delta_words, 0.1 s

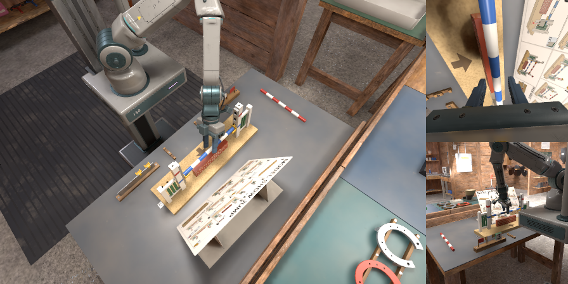R -37 795 426, -5 88 -47, 69 -31 -65, 40. Base. Camera 1686, -3 87 49, 100 3 0

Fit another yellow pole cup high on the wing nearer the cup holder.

R left 2 up 14 away 7 cw 1 tipright 1 B500500500
